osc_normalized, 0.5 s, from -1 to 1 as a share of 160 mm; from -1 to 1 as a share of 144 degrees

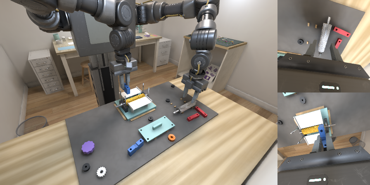R 412 -38 166, 0 0 -100, 4 -100 0, 15. L 569 252 86, 0 0 -100, 100 4 0, 44. Base. Camera 880 -238 497, -69 41 -59, 50 87 1

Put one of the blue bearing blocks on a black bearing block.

[0.010, -0.088, -0.056, 0.013, 0.012, 0.000, 1.00, 0.000, 0.000, 0.000, 0.000, 0.000, 0.000, 0.19, 0.000, 0.000, 0.000]
